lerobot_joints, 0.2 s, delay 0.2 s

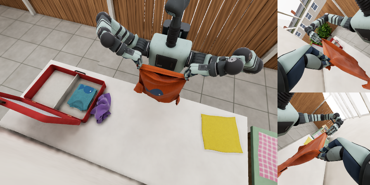R joints 169 48 42 101 -8 -71 -51, 347 -118 477, -2 31 -95, -5 95 31, 0, tips 13 33 105, 19 43 106, 2 39 106, -11 38 102. L joints 151 58 83 102 48 -66 -77, 336 136 478, 1 -31 -95, -4 95 -31, 0, tips 13 -32 105, 20 -40 105, 4 -42 106, -11 -38 102. Torso joints 689. Base. Camera 826 46 1082, -46 -16 -87, -33 94 0
{"right_j1.pos": 168.9, "right_j2.pos": 48.1, "right_j3.pos": 41.8, "right_j4.pos": 101.0, "right_j5.pos": -7.7, "right_j6.pos": -71.3, "right_j7.pos": -51.1, "right_grip.pos": 0, "right_thumb_x.pos": 12.6, "right_thumb_y.pos": 32.9, "right_thumb_z.pos": 105.4, "right_index_x.pos": 18.8, "right_index_y.pos": 42.8, "right_index_z.pos": 105.7, "right_middle_x.pos": 2.0, "right_middle_y.pos": 38.6, "right_middle_z.pos": 105.7, "right_ring_x.pos": -10.6, "right_ring_y.pos": 38.2, "right_ring_z.pos": 102.5, "left_j1.pos": 150.6, "left_j2.pos": 57.5, "left_j3.pos": 82.6, "left_j4.pos": 102.0, "left_j5.pos": 48.5, "left_j6.pos": -65.9, "left_j7.pos": -77.3, "left_grip.pos": 0, "left_thumb_x.pos": 13.3, "left_thumb_y.pos": -32.2, "left_thumb_z.pos": 105.1, "left_index_x.pos": 20.3, "left_index_y.pos": -40.4, "left_index_z.pos": 105.0, "left_middle_x.pos": 4.2, "left_middle_y.pos": -42.1, "left_middle_z.pos": 105.7, "left_ring_x.pos": -10.9, "left_ring_y.pos": -38.0, "left_ring_z.pos": 101.7, "t1.pos": 688.7, "forward.pos": 0.0, "left.pos": 0.0, "turn_left.pos": 0.0}

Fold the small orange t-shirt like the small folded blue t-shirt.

{"right_j1.pos": 168.9, "right_j2.pos": 48.1, "right_j3.pos": 41.8, "right_j4.pos": 101.0, "right_j5.pos": -7.7, "right_j6.pos": -71.3, "right_j7.pos": -51.1, "right_grip.pos": 0, "right_thumb_x.pos": 15.1, "right_thumb_y.pos": 59.7, "right_thumb_z.pos": 93.0, "right_index_x.pos": 15.8, "right_index_y.pos": 27.0, "right_index_z.pos": 98.8, "right_middle_x.pos": 4.7, "right_middle_y.pos": 31.2, "right_middle_z.pos": 101.5, "right_ring_x.pos": -10.6, "right_ring_y.pos": 38.2, "right_ring_z.pos": 102.5, "left_j1.pos": 150.7, "left_j2.pos": 57.5, "left_j3.pos": 82.6, "left_j4.pos": 101.9, "left_j5.pos": 48.5, "left_j6.pos": -65.9, "left_j7.pos": -77.3, "left_grip.pos": 0, "left_thumb_x.pos": 15.6, "left_thumb_y.pos": -57.9, "left_thumb_z.pos": 93.5, "left_index_x.pos": 15.7, "left_index_y.pos": -28.3, "left_index_z.pos": 99.5, "left_middle_x.pos": 4.2, "left_middle_y.pos": -34.2, "left_middle_z.pos": 101.6, "left_ring_x.pos": -10.9, "left_ring_y.pos": -38.7, "left_ring_z.pos": 101.7, "t1.pos": 688.7, "forward.pos": -0.1, "left.pos": 0.0, "turn_left.pos": 0.0}
